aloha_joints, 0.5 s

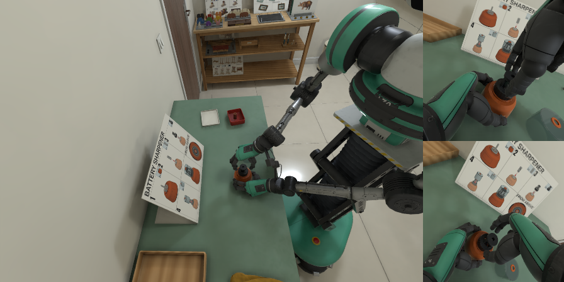R joints 2 23 -28 111 -12 -81 62, 426 -183 103, 2 1 -100, 88 -47 1, 51, tips 14 14 125, 24 80 125, 6 80 126, -10 40 65, -22 40 57. L joints 12 -2 -47 60 0 -7 75, 427 -177 23, 7 -82 -57, -100 -8 0, 79, tips 16 2 124, 24 -91 126, 5 -93 126, -10 -43 56, -22 -41 51. Torso joints 397. Base. Camera 666 231 860, -17 -63 -76, -92 37 -10
[0.213, -0.043, -0.813, 1.052, 0.005, -0.126, 1.302, 0.83, 0.016, 0.002, 0.124, 0.024, -0.091, 0.126, 0.005, -0.093, 0.126, -0.010, -0.043, 0.056, -0.022, -0.041, 0.051, 0.027, 0.397, -0.491, 1.937, -0.210, -1.409, 1.075, 0.53, 0.014, 0.014, 0.125, 0.024, 0.080, 0.125, 0.006, 0.080, 0.126, -0.010, 0.040, 0.065, -0.022, 0.040, 0.057, 0.397, 0.000, 0.000, 0.000]

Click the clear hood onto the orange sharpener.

[0.213, -0.041, -0.814, 1.058, 0.008, -0.131, 1.304, 0.67, 0.020, -0.043, 0.119, 0.022, -0.068, 0.124, 0.006, -0.073, 0.123, -0.010, -0.043, 0.056, -0.021, -0.041, 0.052, -0.260, 0.465, -0.235, 2.277, -0.140, -1.373, 1.273, 0.79, 0.015, 0.001, 0.125, 0.024, 0.092, 0.125, 0.006, 0.092, 0.126, -0.010, 0.040, 0.065, -0.021, 0.039, 0.059, 0.397, 0.000, 0.000, 0.000]
